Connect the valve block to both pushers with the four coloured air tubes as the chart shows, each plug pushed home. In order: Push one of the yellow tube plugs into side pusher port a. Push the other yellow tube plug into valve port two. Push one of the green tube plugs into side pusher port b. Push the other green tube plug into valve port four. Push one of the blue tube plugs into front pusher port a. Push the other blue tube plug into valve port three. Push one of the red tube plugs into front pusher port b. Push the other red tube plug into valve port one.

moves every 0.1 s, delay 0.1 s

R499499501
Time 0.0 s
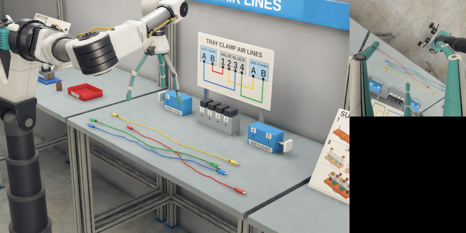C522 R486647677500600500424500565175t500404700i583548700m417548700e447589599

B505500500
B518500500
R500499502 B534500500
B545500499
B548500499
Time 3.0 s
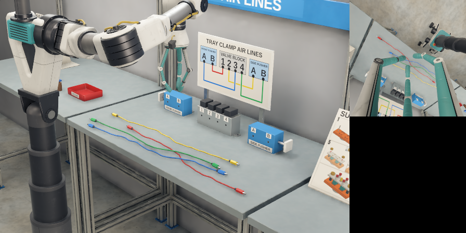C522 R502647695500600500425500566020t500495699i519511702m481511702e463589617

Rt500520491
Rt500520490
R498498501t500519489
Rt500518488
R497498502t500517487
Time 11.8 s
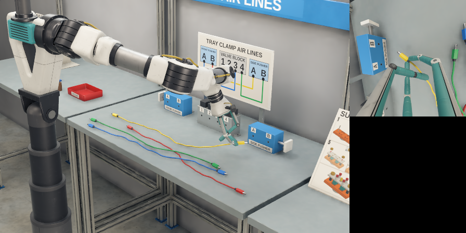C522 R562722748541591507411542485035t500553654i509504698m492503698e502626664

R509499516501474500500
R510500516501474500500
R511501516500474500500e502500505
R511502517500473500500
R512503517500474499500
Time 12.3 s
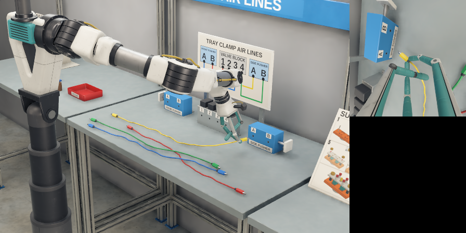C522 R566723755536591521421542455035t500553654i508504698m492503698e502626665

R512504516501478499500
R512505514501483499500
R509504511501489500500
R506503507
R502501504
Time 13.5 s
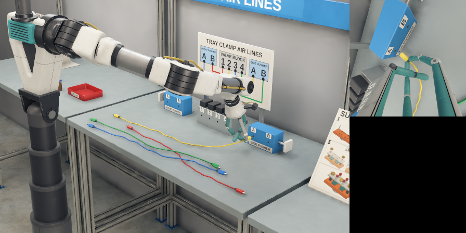C522 R571726761530591529434542438035t500553654i508504698m492502698e503629669

R504496504496487505500
R503496504
R501497503499496501500
R501497502
R502498503
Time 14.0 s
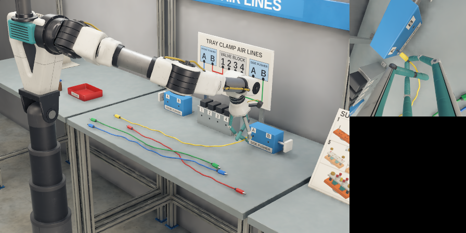C522 R572725763522593529440536429035t500553654i508504698m492502698e504631673

R503498504
R505497506
R506496507
R508495509
R510495510
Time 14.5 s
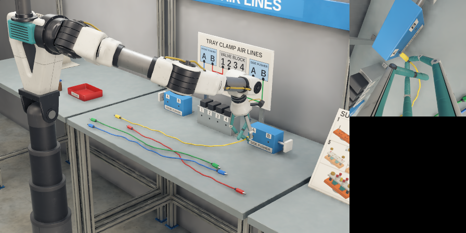C522 R574725764522593528440536428036t500553654i508507699m491504698e505631677

R510494511
R510495511
R510494511
R510495511m512491495
R509495511i492488496m512488495
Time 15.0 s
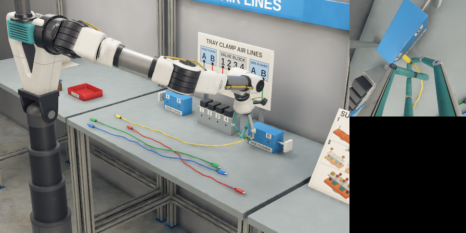C522 R577724766522594527440535428044t500553654i507514699m490512700e505632681

R508495510i493486497m513486495
Ri494486497
R506495506i492487496m513488495
hold
hold
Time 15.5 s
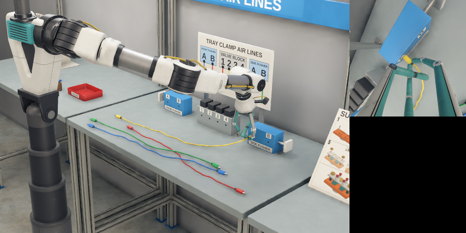C522 R578724767521594527440534428047t500553654i506517699m489515700e506633683

hold
R500497503
R496499500
R492500496
R490500494
R492500495
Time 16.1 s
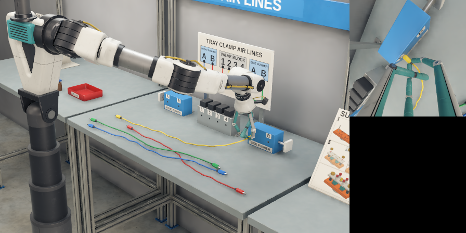C522 R577725767522594528440535428041t500553654i507511699m490509700e505632680

R494499497i491493496m512494496
R496498498i489496496m511498496
Ri489498497m510500497
hold
hold
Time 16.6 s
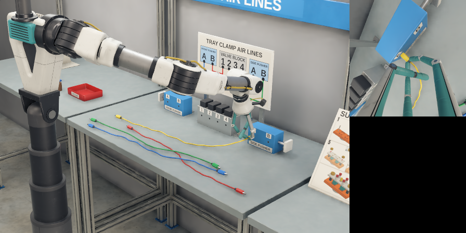C522 R576725766523593528440536429036t500553654i508507699m491505699e505632678

hold
Ri507504500m493504500
Ri510506499m490506499
hold
Ri505502500m495503500
Ri499498501m501499501
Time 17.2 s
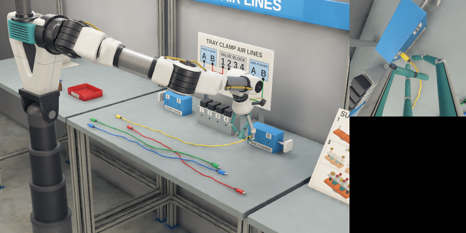C522 R575725765523593528440536429050t500553654i517512698m482510698e505632678

Ri498497501
Rm503498501
hold
hold
hold
R491490499
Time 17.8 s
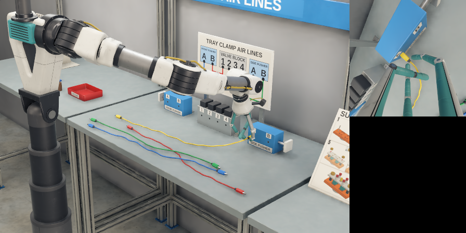C522 R575725765523593528440536429046t500553654i516509699m485509700e505632678

R482483500500499500500
R468476504500496500500
R455475510500492500500
R443477519500487500500
R436480526500484500500
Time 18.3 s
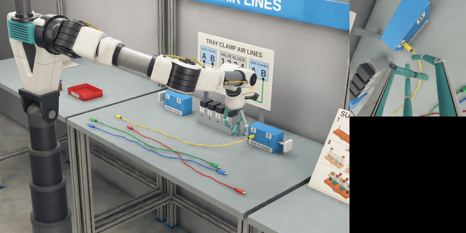C522 R564718768521593530445537425046t500553654i516509699m485509700e504628672

R432484531500482500500
R431487533501480500500
R431490535501479500500
R431492536501478500500
R431494537501477500500
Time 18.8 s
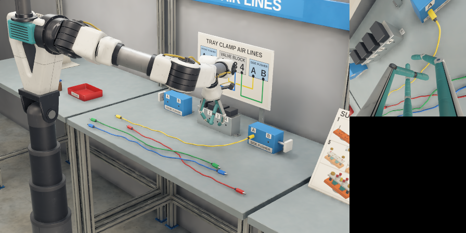C522 R537713781513593535467538414046t500553654i516509699m485509700e504628672

R432495538501476500500e503507519
R432496539501475500500e504507524
R433497539501475500500
R433498540501475500500
R433500540501475500500
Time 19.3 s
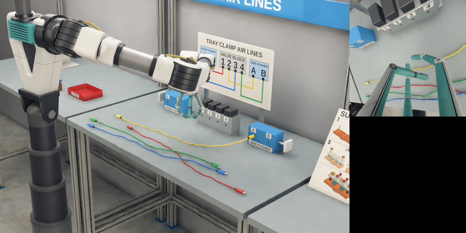C522 R511712797501592539496539408046t500553654i516509699m485509700e506631681

R433500541501475500500
R433502541501475501500
R433503541501475501500
R434504541501475501500
R434505541502476500500
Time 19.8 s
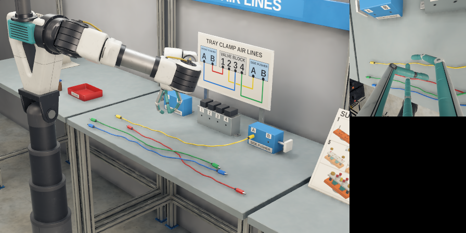C522 R485713813488592538527540412046t500553654i516509699m485509700e505638698

R434506542502477500500
R434508542501477500500
R435509542501478500500
R435512542501479500500e481514556
R436514542501480500500e478513556
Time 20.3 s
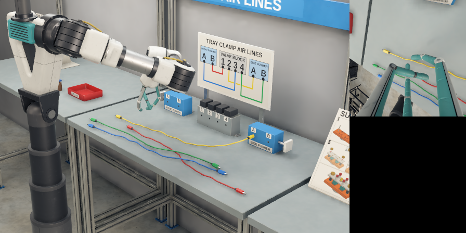C522 R459717829476591534552541425046t500553654i516509699m485509700e500644720

R439517539501482501500
R445519536501485501500
R455521528501490500500
R466521521
R479517512
